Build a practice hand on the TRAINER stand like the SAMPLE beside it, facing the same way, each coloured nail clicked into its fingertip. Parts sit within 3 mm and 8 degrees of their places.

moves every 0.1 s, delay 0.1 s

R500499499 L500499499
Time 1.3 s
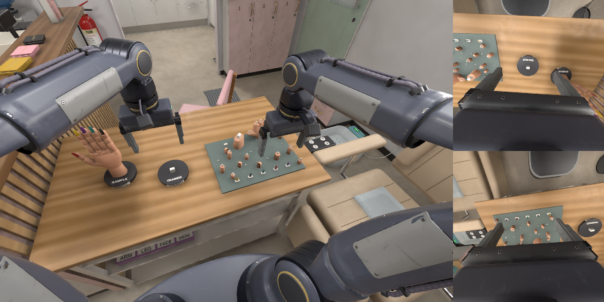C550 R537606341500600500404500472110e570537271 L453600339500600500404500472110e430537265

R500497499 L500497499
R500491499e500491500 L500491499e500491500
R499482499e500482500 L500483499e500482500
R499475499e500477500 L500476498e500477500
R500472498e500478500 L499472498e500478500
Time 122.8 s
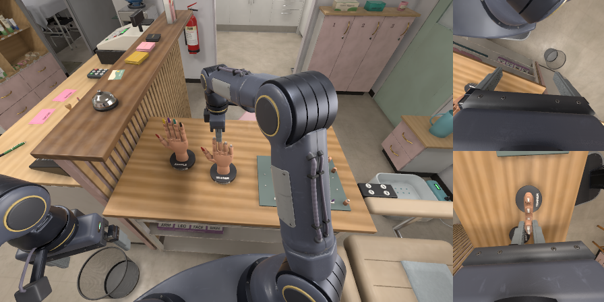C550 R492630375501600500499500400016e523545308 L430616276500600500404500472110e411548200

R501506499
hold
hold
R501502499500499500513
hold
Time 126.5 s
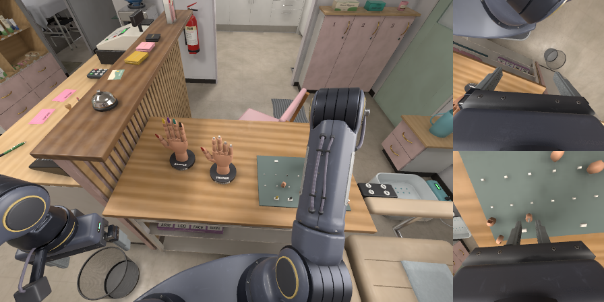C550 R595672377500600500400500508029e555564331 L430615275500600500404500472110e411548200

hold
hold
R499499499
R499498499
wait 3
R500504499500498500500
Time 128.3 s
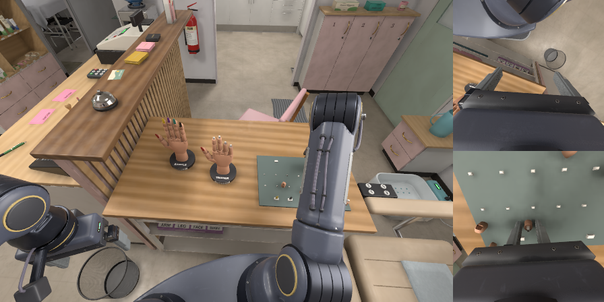C550 R594682377500600500400500501029e558569334 L430615275500600500404500472110e411548200

hold
hold
hold
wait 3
R498491499500499500500
R493483499500497500500
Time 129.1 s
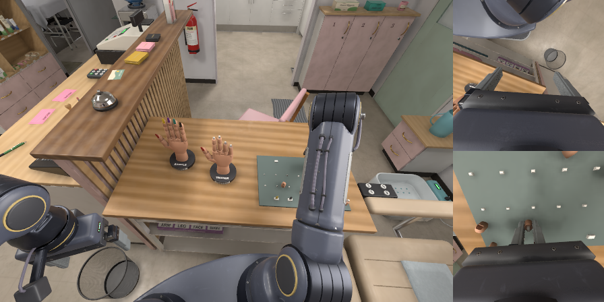C550 R594682377500600500400500501016e557569334 L430615275500600500404500472110e411548200

R479474499500492500500
R464467498500486500500
R453462498500479500500
R445461497499474500500e476470475
R442462497499471500500e477474474
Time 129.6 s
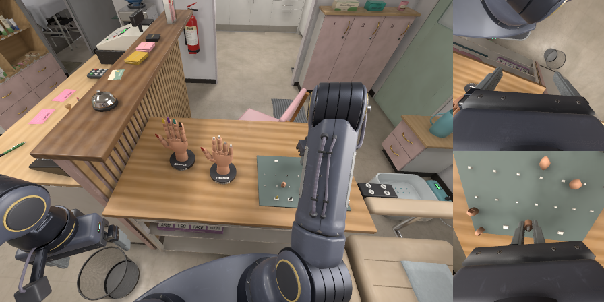C550 R580667377500600501402500480016e550557326 L430615275500600500404500472110e411548200

R443463498500470500500e483477474
R443463498500468501500e487479474
R442463497500468501500
R441464498500468500500
R441465498500468500500
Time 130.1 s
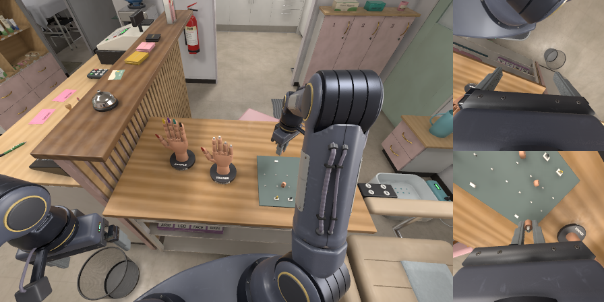C550 R550648376500600500428500431016e541545312 L430616276500600500404500472110e411548200

R442467498500469500500
R439467497500470501500
R441469497500474501500
R442471498500478500500
R448478498500485500500e478503500
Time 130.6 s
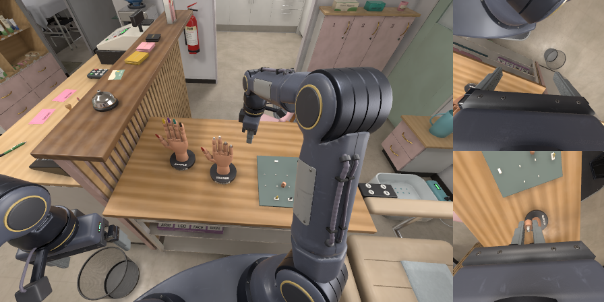C550 R517630375500600501476500403016e536541305 L430616276500600500404500472110e411548200

R455485498500491500500
R471496498500496501500
R487504499
R496505499
R500502499500500500500
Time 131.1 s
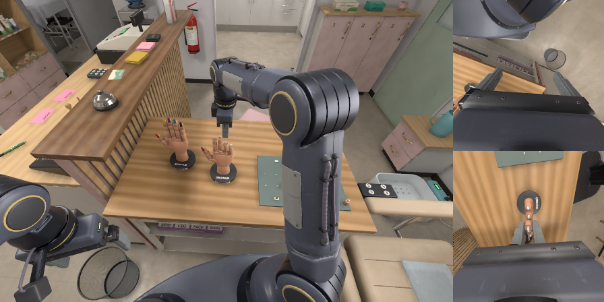C550 R498624375499600500492500400016e528543306 L430615276500600500404500472110e411548200

hold
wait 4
R502499499
hold
hold
hold
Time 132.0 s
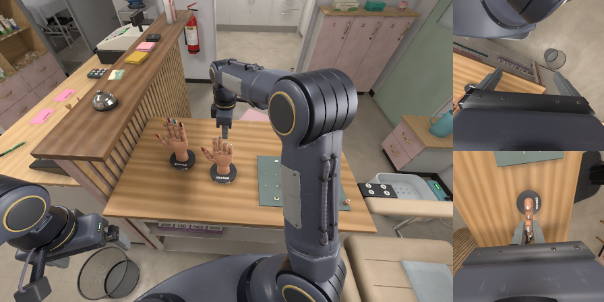C550 R498625375500600500492500400016e528543306 L430615276500600500404500472110e411548200

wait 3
R500505499
R500511499
R500517499
R501518499
R501515499
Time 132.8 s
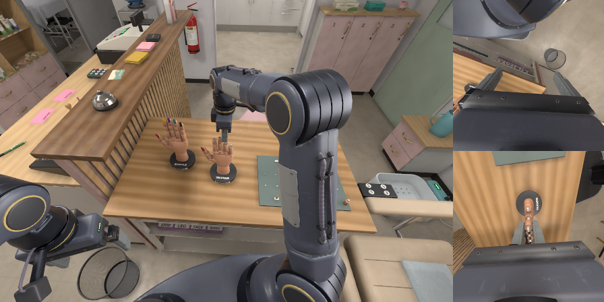C550 R497630375500600500492500400016e527544307 L430615276500600500404500472110e411548200

R501511499
R501506499
hold
hold
R500501499500500500513
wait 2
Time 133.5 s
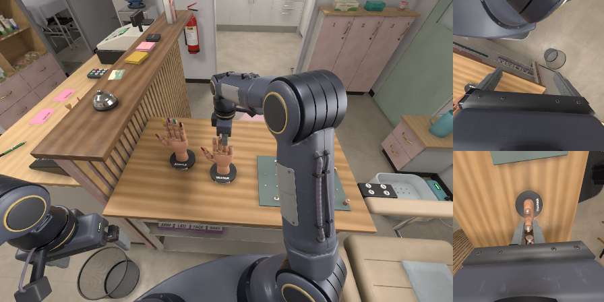C549 R497634375500600500492500400016e526545309 L430615276500600500404500472110e411548200

hold
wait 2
R501499499
hold
hold
R501490499
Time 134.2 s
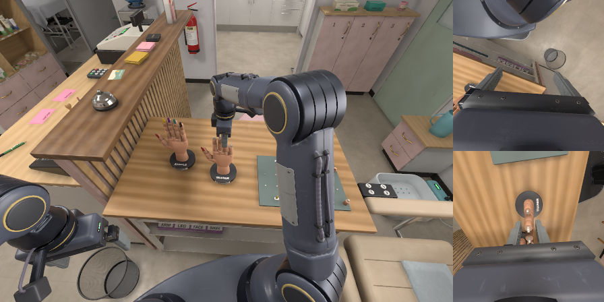C550 R497634375500600500492500400029e526545309 L430615276500600500404500472110e411548200

R503480499500501500500
R513470496500502500500
R526467491500504500500
R544476485500506500500
R559490481500507500500
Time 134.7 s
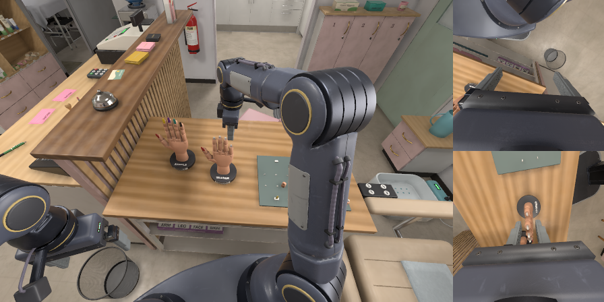C550 R505622372499600500488500401029e532541304 L430615275500600500404500472110e411548200

R566503479500508500500e535489476
R566512479500509500500
R564517479500509500500
R564520479500510499500
R564523479499510499500
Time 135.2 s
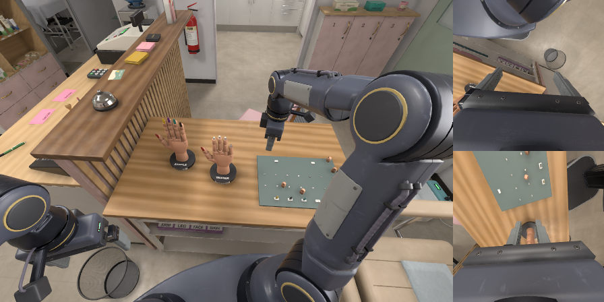C549 R539627362499600501472500404029e550536292 L430615276500600500404500472110e411548200

R562524479499510500500
R562526480500510500500
R561527480500510499500
R560529481500510499500
R559530481500510500500
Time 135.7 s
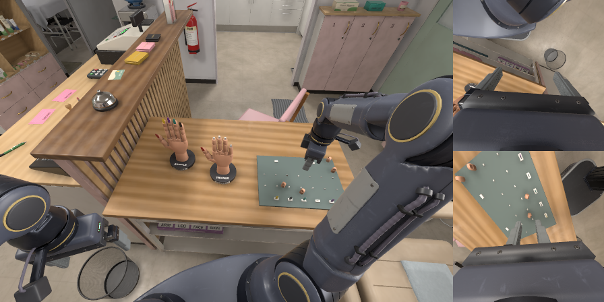C549 R572641351499600500455500411029e560537288 L430615276500600500404500472110e411548201

R559531481500509500500
R559532481500508499500
R557534482500507499500e512518532
R555535482500507499500e517522533
R546532485500505499500e521523527
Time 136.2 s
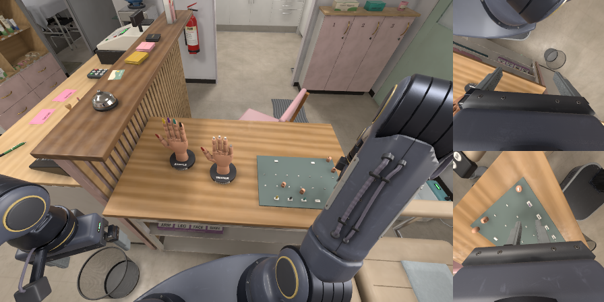C549 R604659342500600500441499419029e565543301 L430615276500600500404500472110e411548200

R537529488e522522521
R522523492501501500500e516517514
R510516496
R503507499
hold
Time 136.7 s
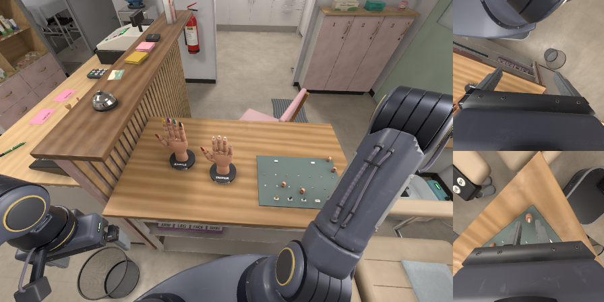C550 R617672337499600500438500421029e574553311 L430615276500600500404500472110e410548200

hold
R499499499
hold
hold
R499499500
R498499500
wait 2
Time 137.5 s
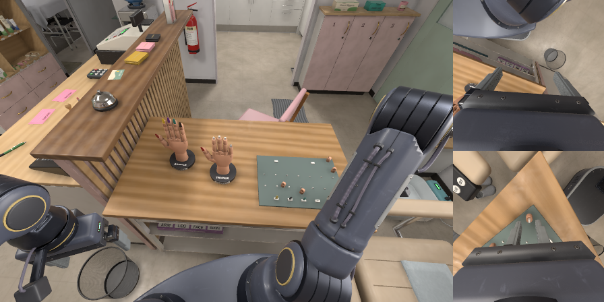C549 R617672337500600500438500421029e574553312 L430615276500600500404500472110e410548200

R500499499
hold
R500502499
R500506499500502500500
R500513499
R499520499500502500500
R499520499
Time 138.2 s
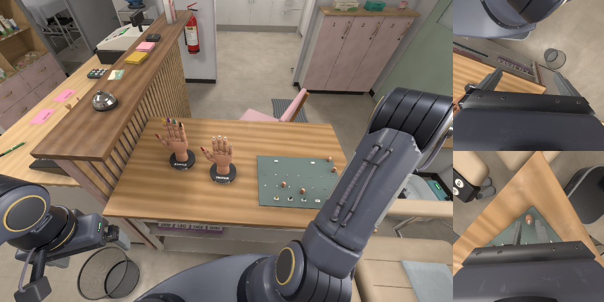C549 R617675337500600500437500422029e575555313 L430615276500600500404500472110e411548200

R500514499
R500507499
hold
R499500499
R500499500500500500471
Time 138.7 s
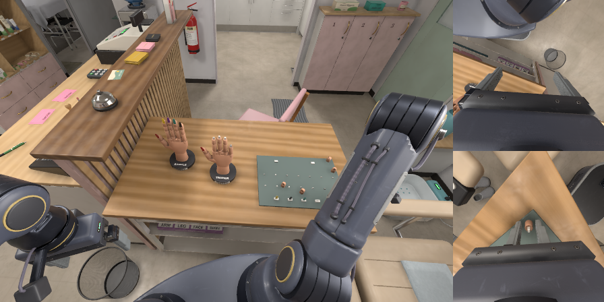C549 R617682337500600500436500423029e577559316 L430615276500600500404500472110e410548200

hold
R500499499
hold
hold
hold
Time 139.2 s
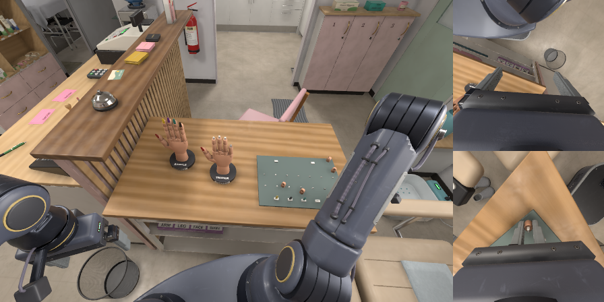C549 R617682337500600500436500423016e577559316 L430615276500600500404500472110e410548200

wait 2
R498491500
R493481502500499499500
R478471506500497500500
R461464512500494500500
R450463515500492500500
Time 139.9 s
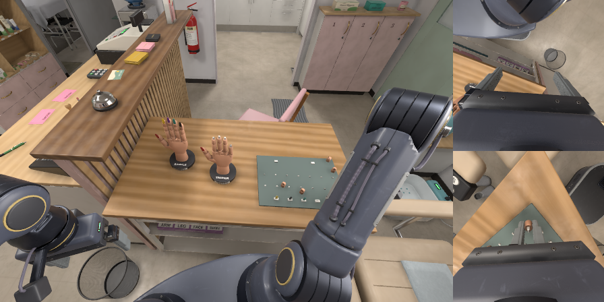C550 R613675339500600500437500422016e573554313 L430615276500600500404500472110e410548200

R444465517500491500500
R442467518499491500500e472479479
R440468519499490500500e475483480
R438469520500489501500e480486480
R439471519500488501500
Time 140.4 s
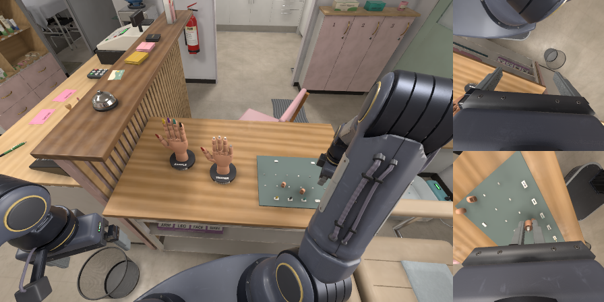C549 R584656348501600500451500413016e558541301 L430615276500600500404500472110e411548201

R438471520500488501500
R438473520500488500500
R437473520500488500500
R437474519500489501500
R437475520500489501500
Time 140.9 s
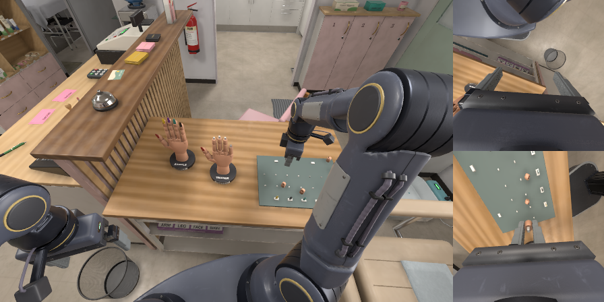C549 R551641359501600500471500404016e550537295 L430615276500600500404500472110e411548200

R438476520500490501500
R437477520500491501500e469505512
R437480520500492500500
R445486517500495500500
R455492514501497501500
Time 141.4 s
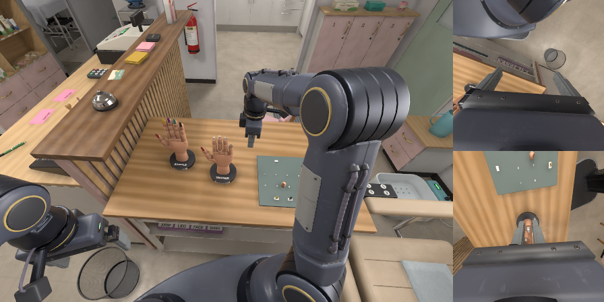C549 R517629370500600499489499401016e535539301 L430615276500600500404500472110e411548200

R472500508
R486506503
R495505501
hold
R501500500500500500500
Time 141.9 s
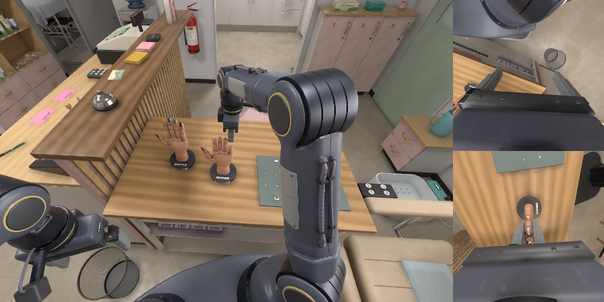C550 R503629374500600500491500400016e527542305 L430615275500600500404500472110e411548200

hold
hold
R501499499
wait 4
R502499499
hold
hold
hold
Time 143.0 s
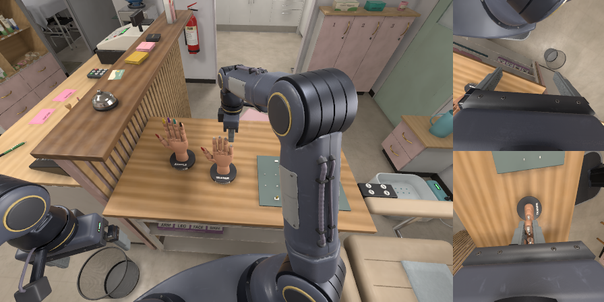C550 R503629374500600500491500400016e527542305 L430615276500600500404500472110e411548200

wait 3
R500505498
R500511498
R500516499
R501517499
R501515499
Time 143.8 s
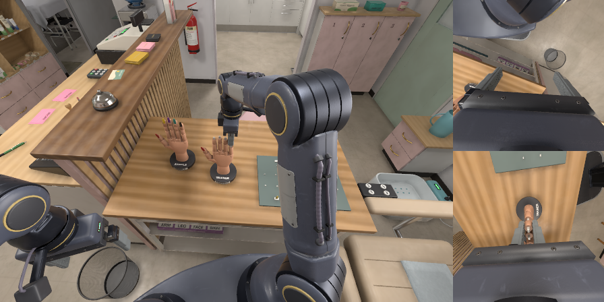C550 R503634374500600500491500400016e526543306 L430615276500600500404500472110e411548200

R500511499
R500506499
hold
hold
R501501499500500500513
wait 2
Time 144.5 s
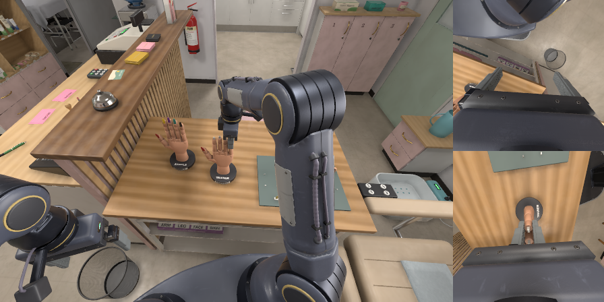C549 R503638374500600500491500400016e526544308 L430616276500600500404500472110e411548200

hold
hold
hold
hold
hold
R501491499500501500500
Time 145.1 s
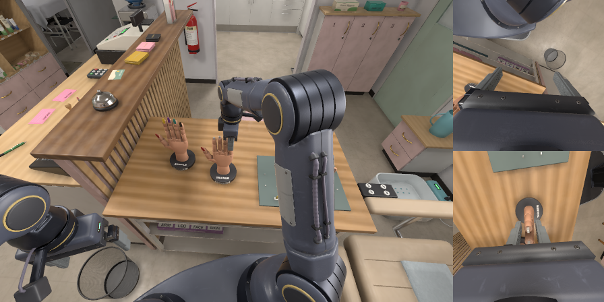C550 R503638374500600500491500400029e526544308 L430615276500600500404500472110e411548200

R503481499500503500500
R512472496500505500500e508492487
R524471492500508500500e514489483
R540488487500511500500e522488484
R553508484500514500500e525490487
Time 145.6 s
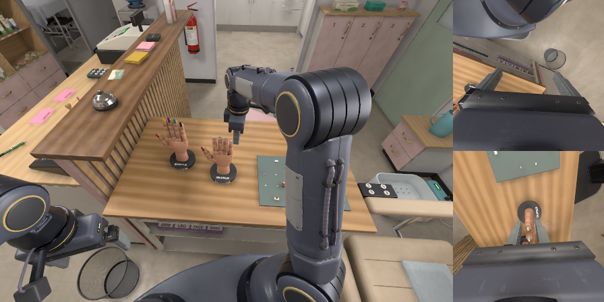C550 R510627372500600500482500402029e530541303 L430615275500600500404500472110e411548200

R557526483500516500500e522495492
R557536482500517500500e518499498
R553542483500517500500
R550544484500517500500
R549548484500517500500
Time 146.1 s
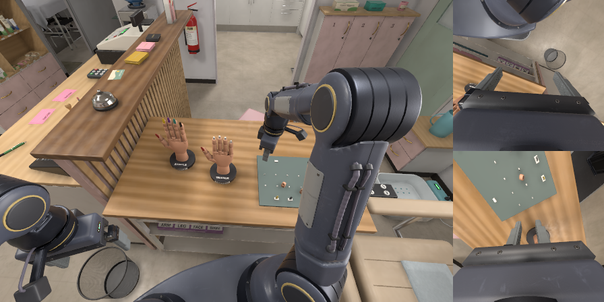C549 R539644364500600500453500412029e540539300 L430615276500600500404500472110e411548200

R544549486500515500500
R536545488500510499500
R527538491500506499500
R516528494500503500500
R506518497
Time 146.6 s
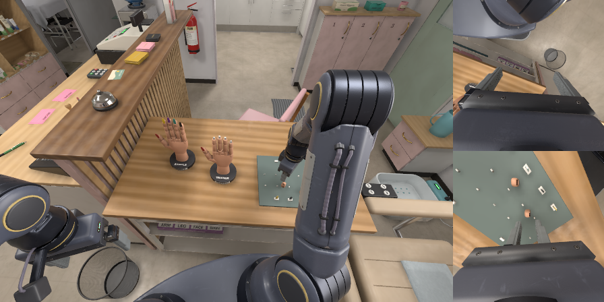C550 R558668357500600499436500423029e545546312 L430615276500600500404500472110e411548200

R502508499
R500502499
hold
R500499499
hold
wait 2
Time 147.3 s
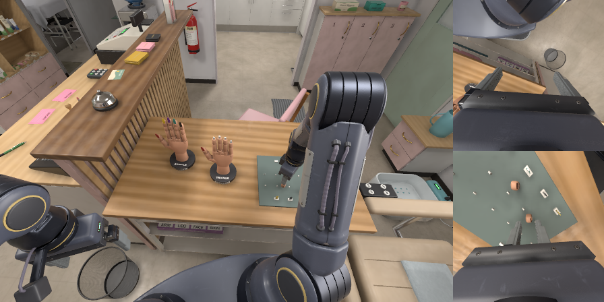C550 R559672357500600500436500423029e546548316 L430615276500600500404500472110e411548200

hold
R500504499500501500500
R500510499500502500500
R500517499500503500500
R500521499
R500518499501501500500
R500511500
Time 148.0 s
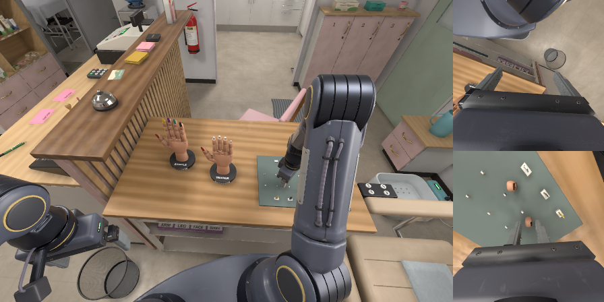C550 R559678357500600499434499425029e546552321 L430615276500600500404500472110e411548200

R500505499
R500501499
hold
R500499499500500500471
hold
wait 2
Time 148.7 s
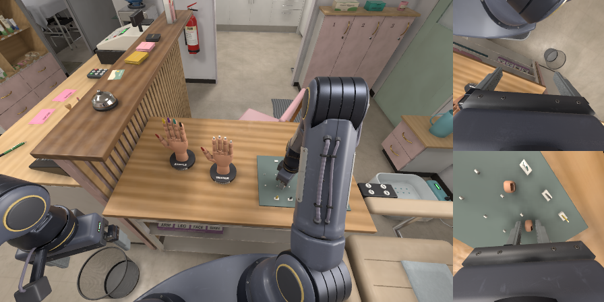C550 R559682357500600500434500425029e546554323 L430615276500600500404500472110e411548200

hold
hold
hold
hold
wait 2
R500490500500499500500
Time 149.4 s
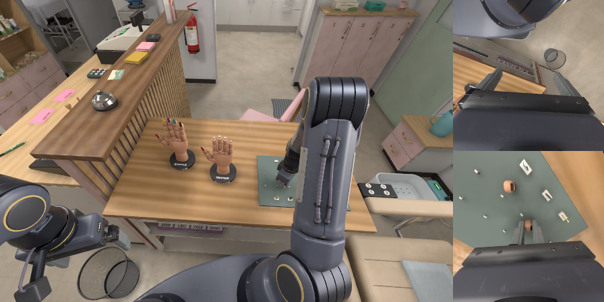C550 R559682357500600500434500425016e546554323 L430615276500600500404500472110e411548200

R497479500500498500500e493488487
R488465502500495500500
R477453505500492500500
R466446507500488500500
R459447509500486500500
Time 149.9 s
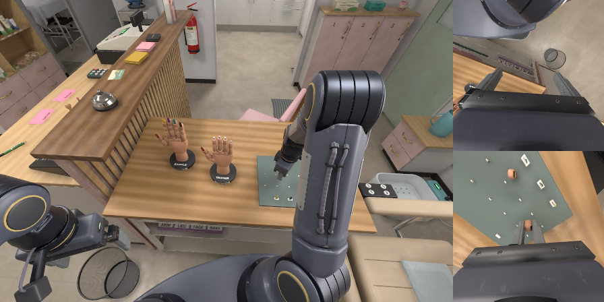C550 R552665359500600500441500419016e543546313 L430615276500600500404500472110e411548200

R454450511500484500500
R451453512500483500500
R448456513500483500500e485495488
R446458513500483500500
R444458514500483500500
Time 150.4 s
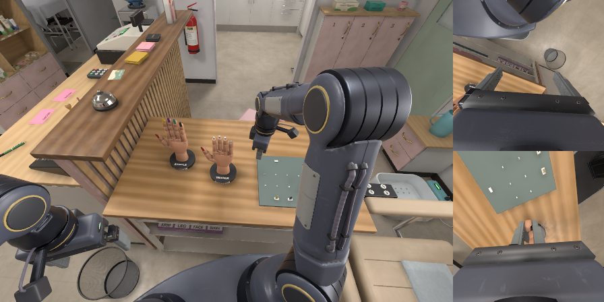C549 R526639366500600501468500405016e538539300 L430615276500600500404500472110e411548200

R445461514500484500500
R444464514500486500500
R444467513500488500500
R450475511500491500500
R459485509500495501500
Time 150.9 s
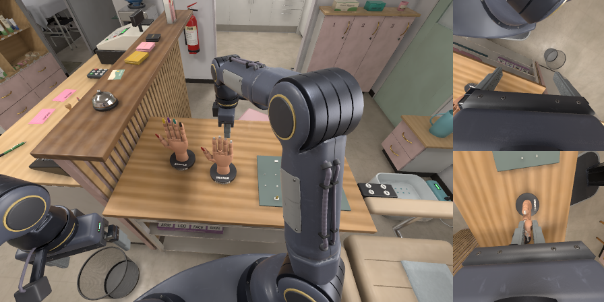C550 R496620373501600500493500400016e527541302 L430615276500600500404500472110e411548200

R476497506500498501500
R489505503
R497506501
hold
hold
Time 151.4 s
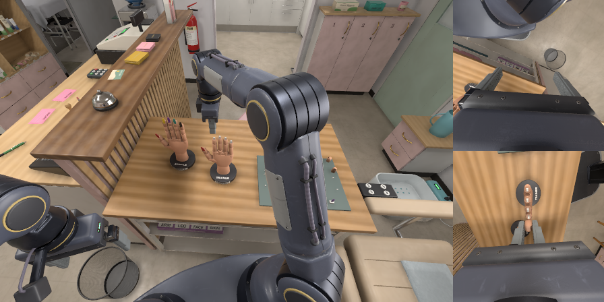C550 R487620376500600500496500400016e520545306 L430615275500600500404500472110e411548200

hold
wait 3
R501505499e496501499
R501510498
R501515498
R501517499
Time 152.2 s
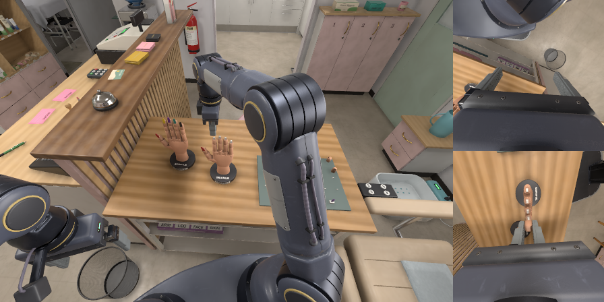C550 R487622375500600500496500400016e519545306 L430615275500600500404500472110e411548200

R501516499
R501512499
R501506499
hold
hold
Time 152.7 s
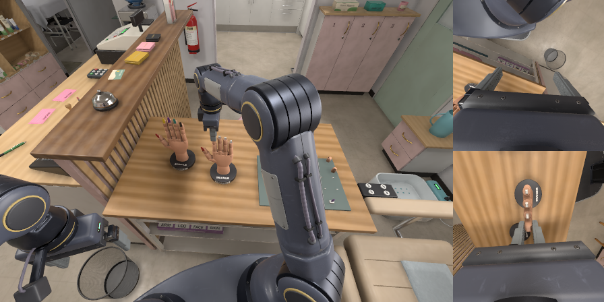C549 R487629375500600500496500400016e518546307 L430615276500600500404500472110e411548200

R501501499500500500513
hold
hold
hold
hold
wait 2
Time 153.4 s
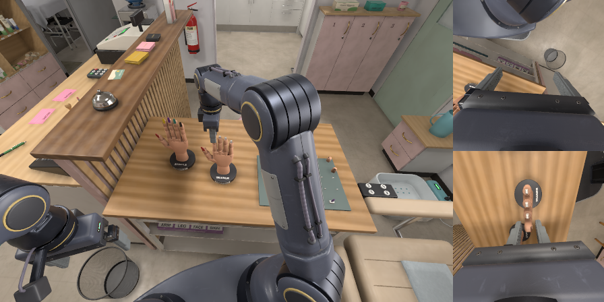C550 R487629375500600500496500400029e518546307 L430615276500600500404500472110e411548200

hold
hold
R501492500
R503483499
R511476496500502500500
R523476492500505500500
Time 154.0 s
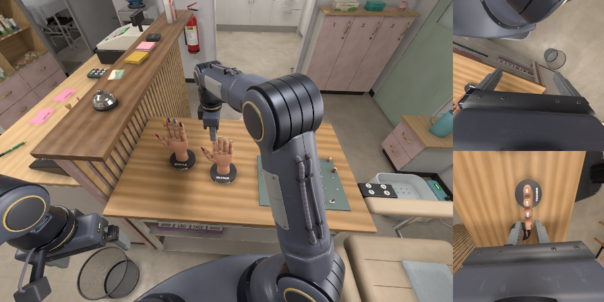C550 R487626375500600500496500400029e519545306 L430615275500600500404500472110e411548200

R541485488500508500500
R555497484500511500500
R560508482500513501500e531486481
R561515482500513500500
R560519482499514500500
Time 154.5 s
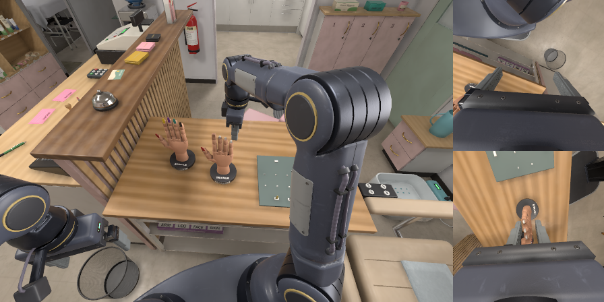C550 R510621369499600500480500402029e533538298 L430615276500600500404500472110e411548200

R560523482499516500500
R557525483500516499500
R556527483500515499500
R555530483500515500500
R553533484500515500500
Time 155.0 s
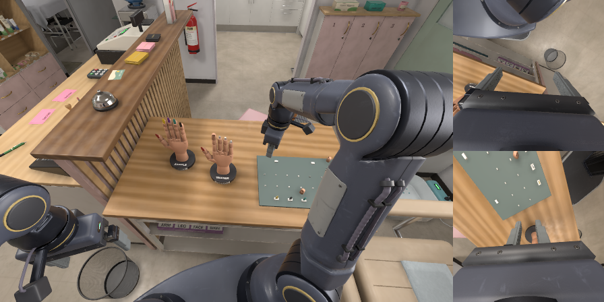C549 R541634360500600500454500411029e547536293 L430616276500600500404500472110e411548200

R551535484500514500500
R550538485500513499500e503508518
R546541486500512499500e502511526
R541544488500510500500e505515531
R530542491500507500500
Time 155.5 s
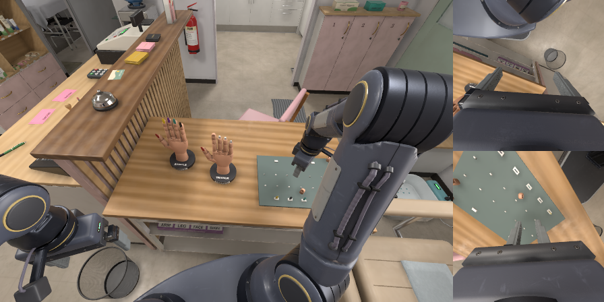C549 R568654352500600500433500426029e551539300 L430615276500600500404500472110e411548200

R519537494500504500500
R509526496
R503516498
R500507499501500499500
hold
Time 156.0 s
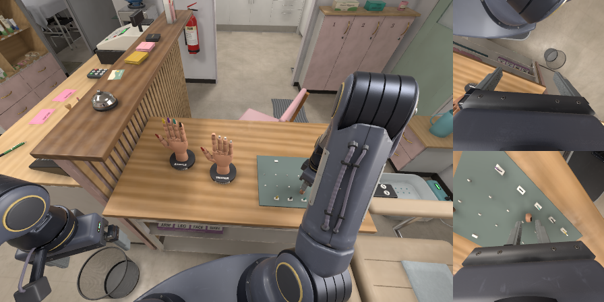C550 R577671349499600499428499431029e555547313 L430615276500600500404500472110e411548200

hold
hold
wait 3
R499499500
hold
hold
